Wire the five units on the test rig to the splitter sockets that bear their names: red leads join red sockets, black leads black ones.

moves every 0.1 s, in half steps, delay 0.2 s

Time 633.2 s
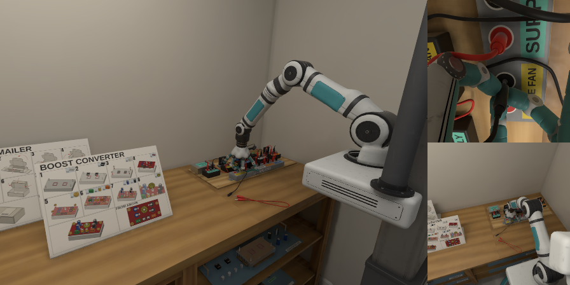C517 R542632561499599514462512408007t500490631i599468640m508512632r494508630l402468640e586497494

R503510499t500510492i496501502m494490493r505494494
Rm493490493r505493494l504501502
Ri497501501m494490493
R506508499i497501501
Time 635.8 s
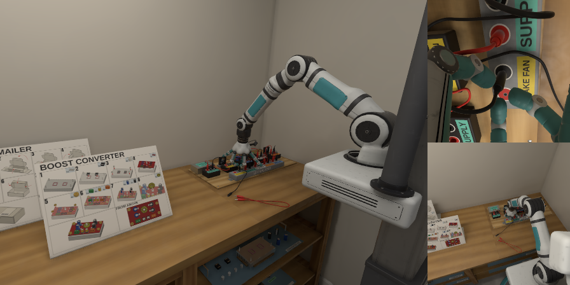C517 R543625560499599514462512408021t500481633i612464630m511515633r489515632l387463629e588493492

Rt500505500m497496500r503497501
R502498501t500505499m497496500r503496500
Rt500505500m497496500r503496500
Rt500505500m497496500r503495500
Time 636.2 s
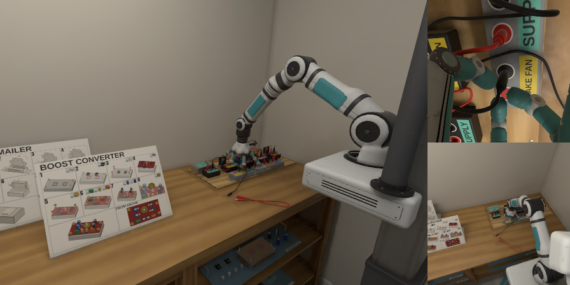C517 R542625561499599514462512408016t500484633i612464630m509513633r490514633l387463629e588493492

Rt500505500m497496500r503496500
Rt500505500m500500499r503495500
Rt500500499r504495499
Rm500500499r505495501
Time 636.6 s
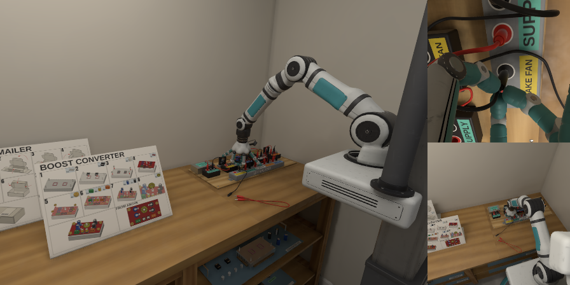C517 R542625561499599514462512408007t500489633i612464630m507510634r493509634l387463629e588493492

Rt500504497m497497498r502497497l501500501
Rt500506497i499500501m496496498r502498496l503501502
R507502497t500506497i498501502r502498495l503501503
R508504496i497501503l504502504
